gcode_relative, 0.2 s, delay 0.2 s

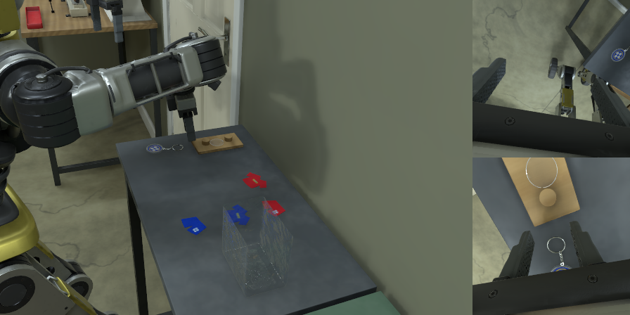R 487 27 48, 11 -8 -99, -47 -88 2, 47. L 413 299 261, 0 0 -100, 0 -100 0, 110. Base. Camera -170 -888 672, 57 63 -53, 76 -65 4

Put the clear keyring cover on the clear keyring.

T1 G91 G1 X18.4 Y-11.8 Z-2.9 A1.5 B2.3 C2.5 S47.1
